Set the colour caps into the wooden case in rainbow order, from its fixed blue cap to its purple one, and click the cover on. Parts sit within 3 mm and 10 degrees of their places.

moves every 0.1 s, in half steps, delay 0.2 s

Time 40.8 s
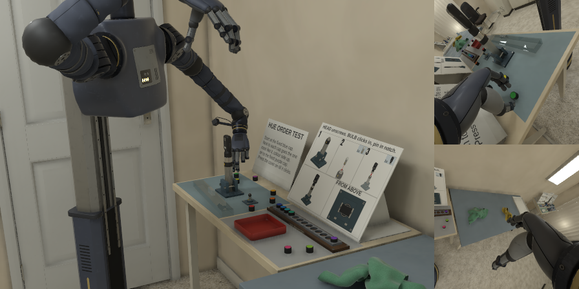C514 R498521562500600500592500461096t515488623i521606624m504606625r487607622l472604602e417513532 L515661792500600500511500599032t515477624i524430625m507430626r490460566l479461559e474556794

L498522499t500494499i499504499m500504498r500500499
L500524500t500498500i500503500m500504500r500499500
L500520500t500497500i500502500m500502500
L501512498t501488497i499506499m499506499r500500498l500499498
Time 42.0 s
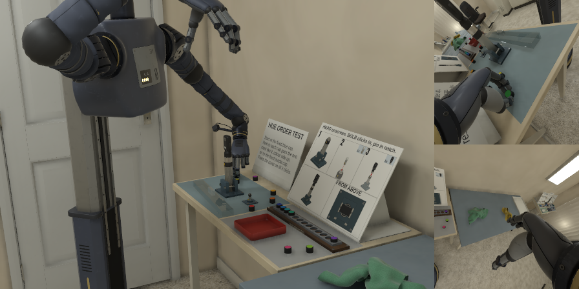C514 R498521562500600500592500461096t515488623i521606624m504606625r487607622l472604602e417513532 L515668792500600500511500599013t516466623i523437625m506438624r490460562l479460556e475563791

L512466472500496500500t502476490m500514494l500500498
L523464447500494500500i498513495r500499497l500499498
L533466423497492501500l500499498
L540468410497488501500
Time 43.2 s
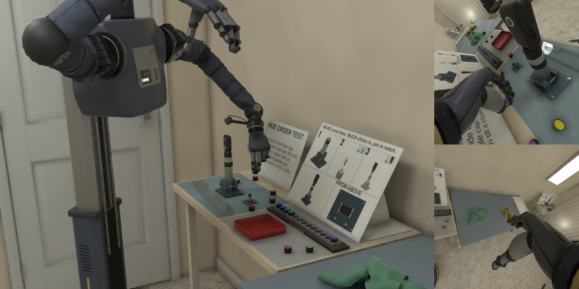C514 R498521562500600500592500461096t515488623i521606624m504606625r487607622l472604602e417513532 L532650749500600500490500599012t516466623i523439625m506439625r490457556l478458551e484545794

L525484421498482499500
L519488429498482499500
L517492437498482499500
L517494441498484499500
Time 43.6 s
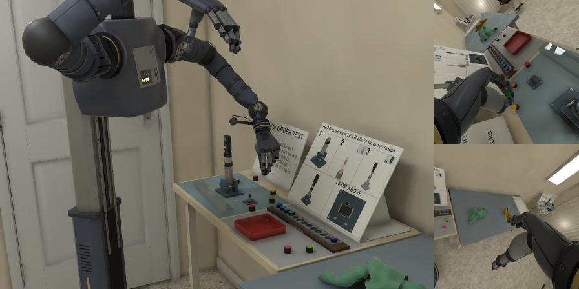C514 R498521562500600500592500461096t515488623i521606624m504606625r487607622l472604602e417513532 L538646732500600499478501597012t516466623i523439625m506439625r490457556l478458551e489547792

L515498445498484499500
L514502447500484500500
L516504447500482500500
L518504448498478499500
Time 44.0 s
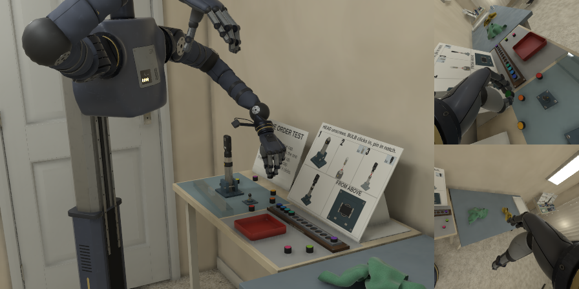C514 R498521562500600500592500461096t515488623i521606624m504606625r487607622l472604602e417513532 L542645716501600498465502593012t516466623i523439625m506439625r490457556l478458551e491554789

L516506447498474499500
L518506444500470500500
L518508444500466500500
L520508445501464498500
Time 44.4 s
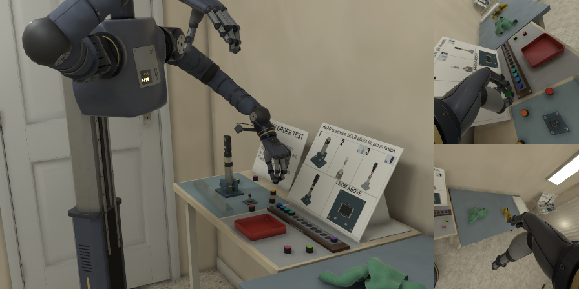C514 R498521562500600500592500461096t515488623i521606624m504606625r487607622l472604602e417513532 L546646704501600498450502587012t516466623i523439625m506439625r490457556l478458551e491565784

L519506447501462498500
L519506447499462497500
L518506448499462497500
L517508450501462498500
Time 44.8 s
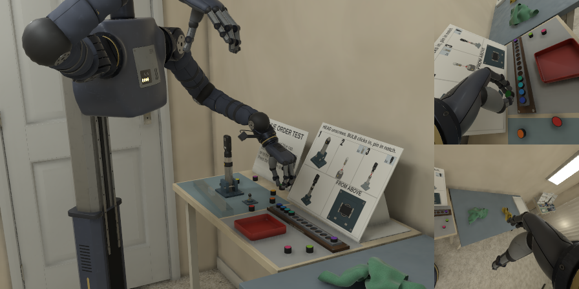C514 R498521562500600500592500461096t515488623i521606624m504606625r487607622l472604602e417513532 L550648692501600498429502570012t516466623i523439625m506439625r490457556l478458551e486584773

L517510450501464498500
L516514452500464500500
L515520454500464500500
L514524455501466498500
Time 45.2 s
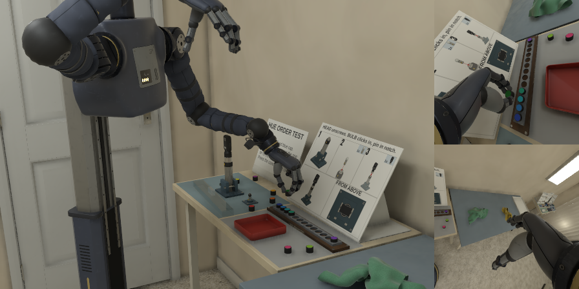C514 R498521562500600500592500461096t515488623i521606624m504606625r487607622l472604602e417513532 L554650681503600498412503547012t516466623i523439625m506439625r490457556l478458551e481599756

L509536464501474498500
L508546477501484498500
L503542490
L501528498500498500500
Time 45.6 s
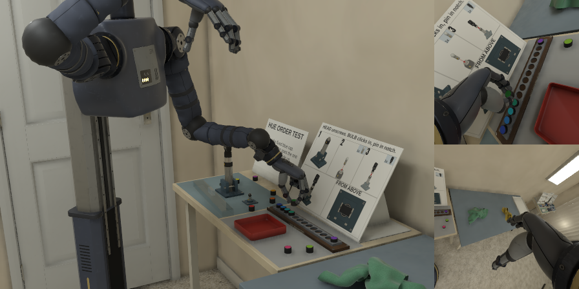C514 R498521562500600500592500461096t515488623i521606624m504606625r487607622l472604602e417513532 L557655672503600499403503524012t516466623i523439625m506439625r490457556l478458551e477607739

L500514500
hold
hold
hold
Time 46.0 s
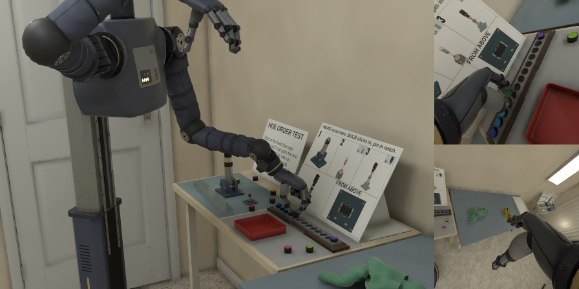C514 R498521562500600500592500461096t515488623i521606624m504606625r487607622l472604602e417513532 L557662670503600499402503521012t516466623i523439625m506439625r490457556l478458551e476609735

hold
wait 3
L501502498
L501506498
L501510498
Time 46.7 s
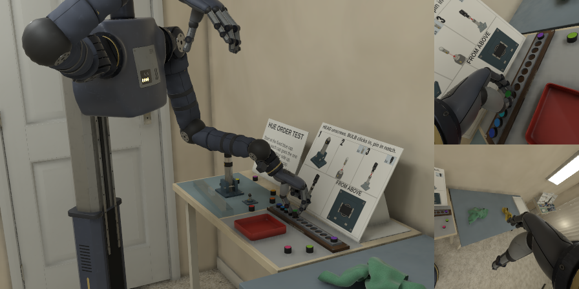C514 R498521562500600500592500461096t515488623i521606624m504606625r487607622l472604602e417513532 L557662670503600499402503521012t516466623i523439625m506439625r490457556l478458551e476609735

L500512500
L500510500
L499508502
hold
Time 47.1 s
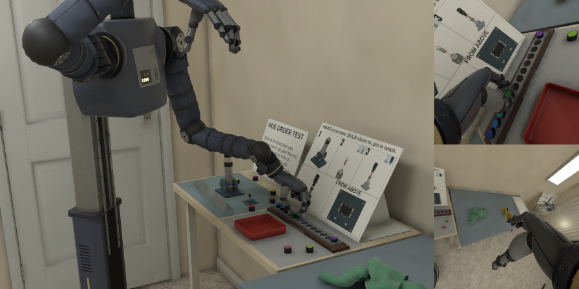C514 R498521562500600500592500461096t515488623i521606624m504606625r487607622l472604602e417513532 L557664670503600499402503521012t516466623i523439625m506439625r490457556l478458551e476609734

L500502500
hold
hold
Lt501485494i499507497m499509496
Lt500497499i500501499m500502499
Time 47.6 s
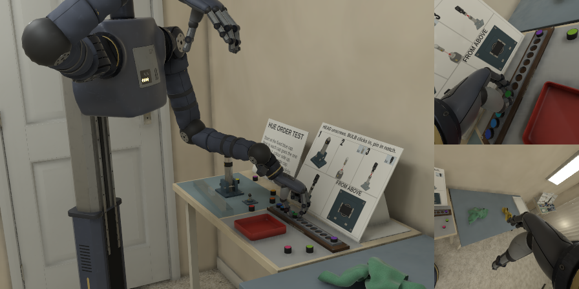C514 R497521562500600500592500461096t515488623i521606624m504606625r487607622l472604602e417513532 L557665670503600499402503521012t516466623i523439625m506439625r490457556l478458551e476609734

L500500500t500501500i500499500m500499500
Lt500502500i500498500m501497500
Lt500503500i500497500m500497500
Lt500507500i500494500m500494500r500501501l500501501
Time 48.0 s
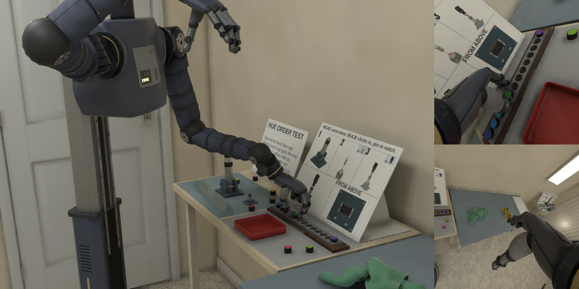C514 R498521562500600500592500461096t515488623i521606624m504606625r487607622l472604602e417513532 L557665670503600499402503521015t515467623i524438625m506437625r490457556l478458551e476609734

Lt500509501i500494501m500494500r500501502l500500503
Lt500506501m500496500r500502506l500501504
Lr500501504l501503504
Lr500501507l501502505
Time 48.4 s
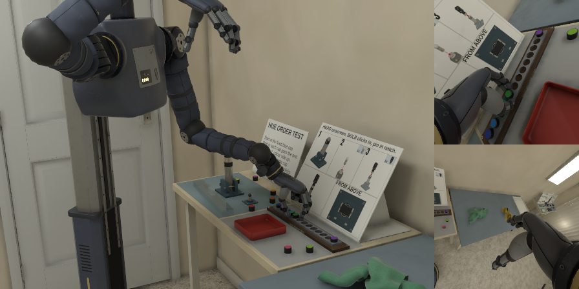C514 R498521562500600500592500461096t515488623i521606624m504606625r487607622l472604602e417513532 L557665670503600499402503521029t515475624i524431625m506430625r490458557l478458553e476609734

Li500499500r500501505
Lr500501503
L500498500r500500502l500500501
Ll500500501
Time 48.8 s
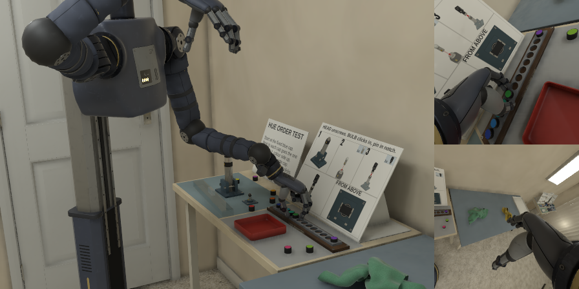C514 R498521562500600500592500461096t515488623i521606624m504606625r487607622l472604602e417513532 L557665670503600499402503521032t515476624i524430626m506430625r490460565l479461558e476609734

L500494500
L499486502
L500478500500502500500e510496512
L505478496500508500500
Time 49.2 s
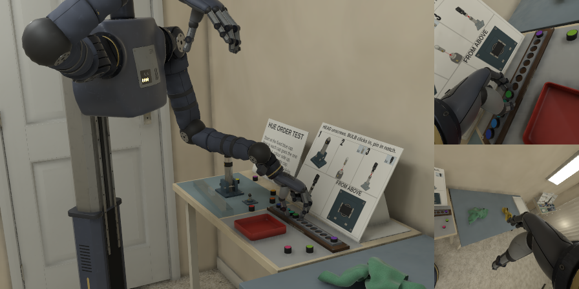C514 R498521562500600500592500461096t515488623i521606624m504606625r487607622l472604602e417513532 L557664670503600499402503521032t515476624i524429626m506430625r490460566l478461559e476609734

L508480488500518500500
L512482481500526500500
L515480472499530502500
L518474460501530503500
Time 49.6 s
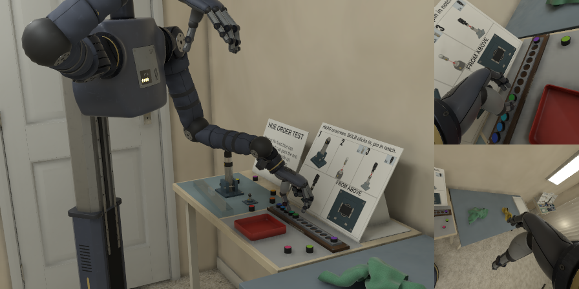C514 R497521562500600500592500461096t515488623i521606624m504606625r487607622l472604602e417513532 L558659668503600499405504530032t515476624i524429626m506430625r490460566l478461559e480608737

L517466446501526503500
L515454431
L512452416
L506458406502498501500
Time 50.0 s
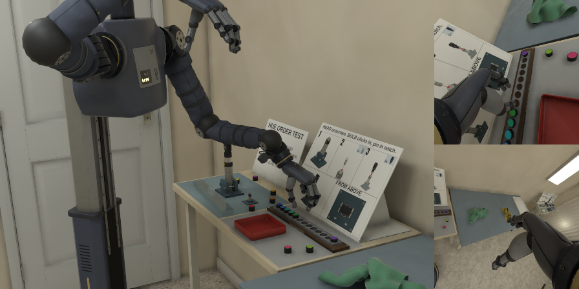C514 R498521563500600500592500461096t515488623i521606624m504606625r487607622l472604602e417513532 L562653658502600499413502549032t515476624i524429626m506430625r490460566l478461559e489605736

L499474402502494501500e527494417
L493498401499488502500e534486425
L492522403499482502500e532482424
L491536410500478500500e511486409
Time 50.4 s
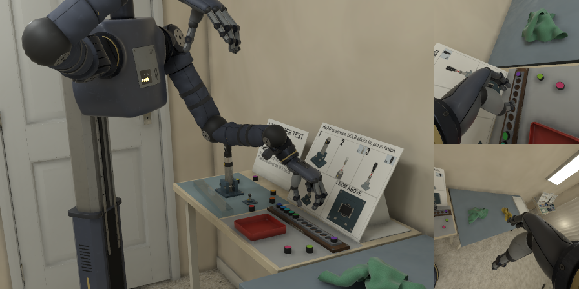C514 R497521562500600500592500461096t515488623i521606624m504606625r487607622l472604602e417513532 L562646637501600500411501546032t515476624i524429626m506430625r490460566l478461559e496604719

L491544421500478500500e493490409
L492550442500482500500e490490427
L494546463500488500500e501488455
L497534485e506490480
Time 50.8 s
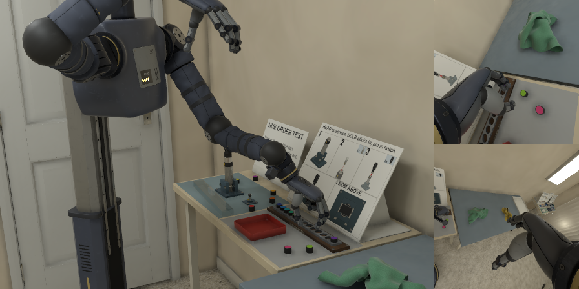C514 R498521562500600500592500461096t515488623i521606624m504606625r487607622l472604602e417513532 L560655619500600500405500532032t515476624i524429626m506430625r490460566l478461559e499601700

L501522498e506494497
Le504498502
hold
hold
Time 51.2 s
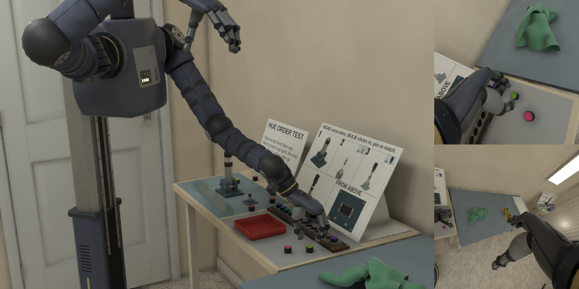C514 R498521562500600500592500461096t515488623i521606624m504606625r487607622l472604602e417513532 L560661615500600500404500528032t515476624i524429626m506430625r490460566l478461559e500599694

hold
hold
hold
L499510502
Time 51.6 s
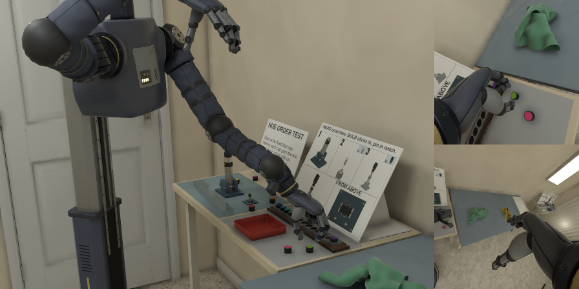C514 R497521562500600500592500461096t515488623i521606624m504606625r487607622l472604602e417513532 L560661615500600500404500528032t515476624i524429626m506430625r490460566l478461559e500599694

L500518500t500497500i500503500m500503500
L498524499t500494499i500504499m500503499r500500499
L499524497t500498500i500504500m500502500r500501500e505494494
L498522499t500497500i500502500m500501500r500500499e511492497
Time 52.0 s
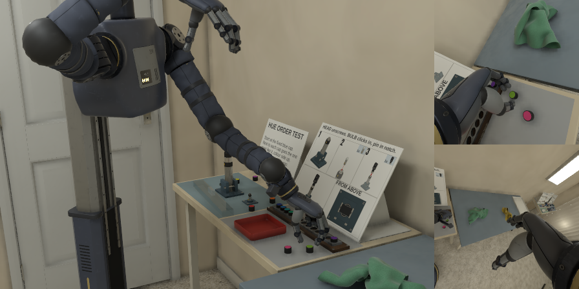C514 R498521562500600500592500461096t515488623i521606624m504606625r487607622l472604602e417513532 L560663616500600500404500528031t515476624i524430626m506430625r490460566l478461559e500599693

L502512501t501488497i499507498m500506498r500500498l501500498e510494498
L502506501t500499500i500502500m500501500r500499500l501500500e504496500
Lt501490498i499506499m500505499r500500499l500500499
Lt501487496i499508498m500506498r500500497l500500497
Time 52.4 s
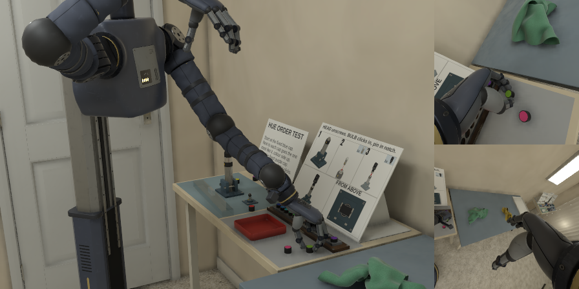C514 R498521562500600500592500461096t515488623i521606624m504606625r487607622l472604602e417513532 L560668615500600500404500528016t516467623i523436624m506436624r490460565l479461558e501597692

Lt501485495i499508497m499507497l501500497
Li499508497r500500497
L500498500t501486495i499509497m500506498r500500497l501499498
L499488502t502484494i499511497m500508498l500500498
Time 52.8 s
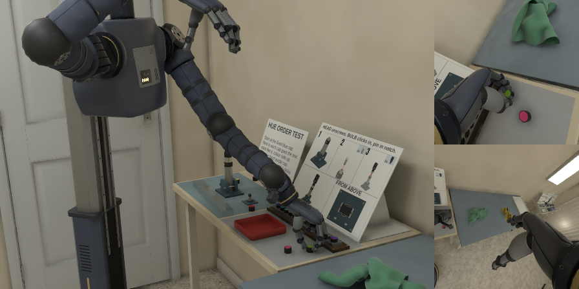C514 R498521562500600500592500461096t515488623i521606624m504606625r487607622l472604602e417513532 L560668615500600500404500528014t516466623i523437624m506437624r490460562l479461556e501597692

L499478506t502483494m500509498r500500497l500500498
L499478524t502482494i498512497m500509497r500499497l500500498
L498480546501498498500t502480493i497513496m500510496l500499498
L496480572499498497500t502478492i497514496m500511496
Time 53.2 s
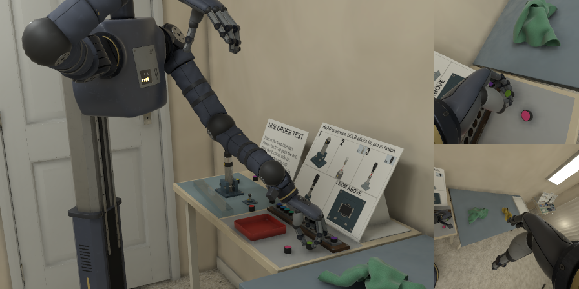C514 R498521562500600500592500461096t515488623i521606624m504606625r487607622l472604602e417513532 L559665616500600500404500528013t516465623i524438625m506438624r491460559l479460554e501598694

L498478591498498499500t503476490i498515495m499511495r499499499l500499499
L502478600t503474489i498516494m499512495e498508603
L508476601501502498500r499499499l500499499e503498603
L513480601501508498500i497514494r500499499e503490603
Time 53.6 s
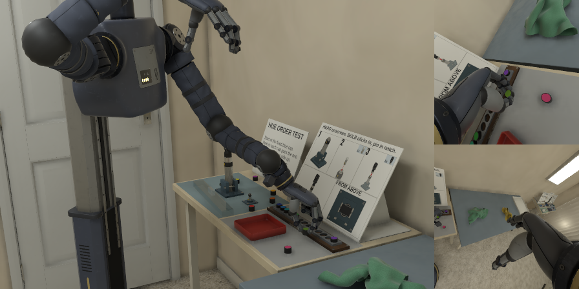C514 R498521562500600500592500461096t515488623i521606624m504606625r487607622l472604602e417513532 L559660633501600499404501527012t515465623i524439625m506438624r490459557l479459552e500602710

L515484598498508499500e500484599
L501490589498498499500e489488582
L488500575501486498500e476496560
L485516551500484500500
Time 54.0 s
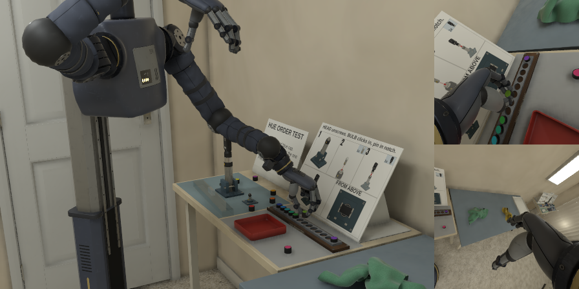C514 R498521562500600500592500461096t515488623i521606624m504606625r487607622l472604602e417513532 L562656652503600499405503531011t515465623i525440625m505438624r490458556l478458551e501600732

L489528526500490500500
L495530509
L499524502
L500512500500498500500
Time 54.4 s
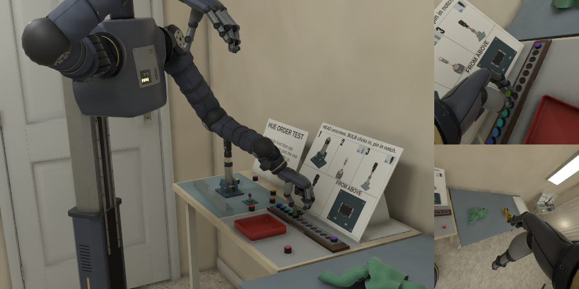C514 R497521563500600500592500461096t515488623i521606624m504606625r487607622l472604602e417513532 L560659664503600499403504522011t515465623i525440625m505438624r490458556l478458551e496600741

hold
hold
hold
hold
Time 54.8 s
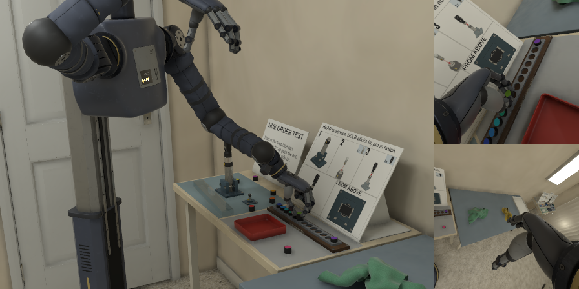C514 R498521562500600500592500461096t515488623i521606624m504606625r487607622l472604602e417513532 L559662664503600499402503521011t515465623i525440625m505438624r490458556l478458551e495601740

hold
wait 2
L500500500
L501502498
L502506496t504475489i496515494m500513494r500499500
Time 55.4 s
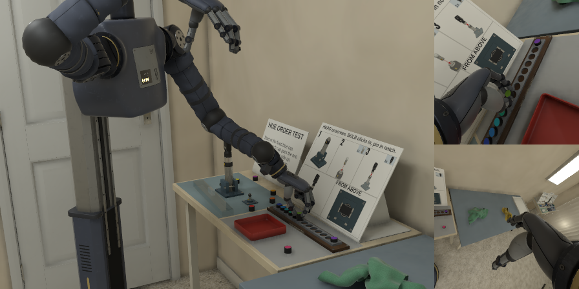C514 R498521562500600500592500461096t515488623i521606624m504606625r487607622l472604602e417513532 L559662664503600499402504521011t515465623i525440625m505438624r490458556l478458551e495601740

L502508496
L501510498
L500510500
L500510500
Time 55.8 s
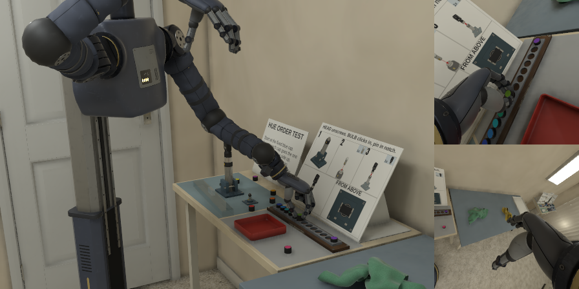C514 R498521562500600500592500461096t515488623i521606624m504606625r487607622l472604602e417513532 L560663664503600499402503521011t516465623i524439625m505438624r490457556l478458551e495601739

L500508500
hold
hold
Lt503478491i497513495m500511495
Lt501491497i499506498m500505498
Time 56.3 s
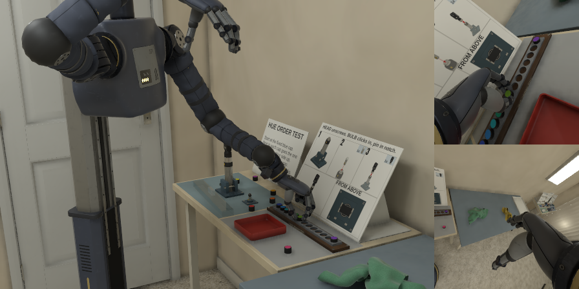C514 R497521562500600500592500461096t515488623i521606624m504606625r487607622l472604602e417513532 L560665664503600499402504521011t516465623i524439625m505439624r490457556l478458551e495601739

L499502502t500501500i500499500m500499500
Lt500502500i500498500m500498500
Lt500503500i500497500m500497500
Lt500504500i500497500m500496500
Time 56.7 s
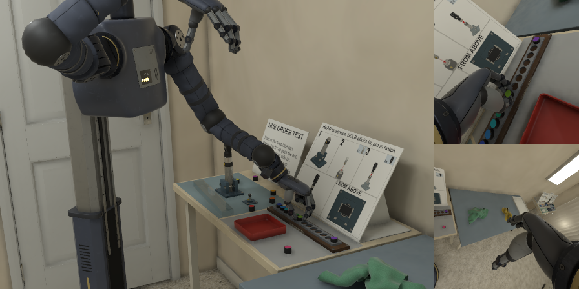C514 R498521562500600500592500461096t515488623i521606624m504606625r487607622l472604602e417513532 L560665664503600499402504521014t516466623i525438625m505437625r490457556l478458551e495601739

Lt500509501i500494500m500493500r500502503l500501503
Lt499511501i499494500m501494500r500503504
Lt499512501i499496500m501497500r500502506l501502506
Lt499510501
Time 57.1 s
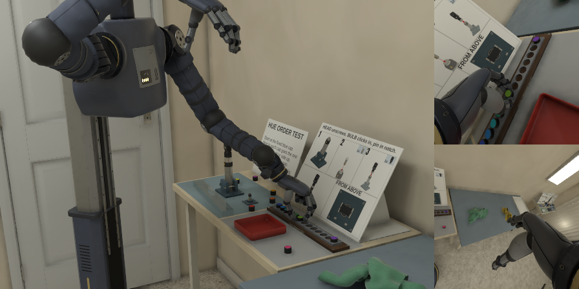C514 R498521562500600500592500461096t515488623i521606624m504606625r487607622l472604602e417513532 L560665664503600499402504521024t516471623i524432625m505431625r490458558l478459552e495601739

Lt500503501l500500503
L500500500t500498500r500500502l500500502
Lt500496500r500500502l500500502
L500498500r500500502
Lr500500502
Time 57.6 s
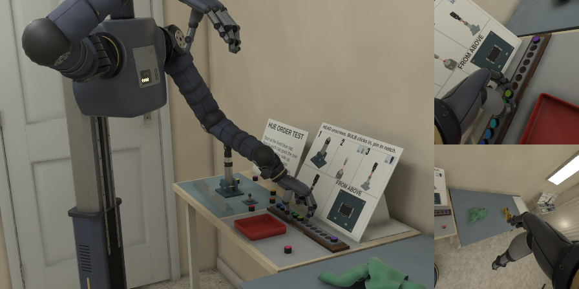C514 R498521562500600500592500461096t515488623i521606624m504606625r487607622l472604602e417513532 L560665664503600499402504521034t515479624i524430625m506429625r490460564l479460558e495601739

L500488500
L500476500
L499448502
L498422508500496500500
L495406518500492500500e515482528
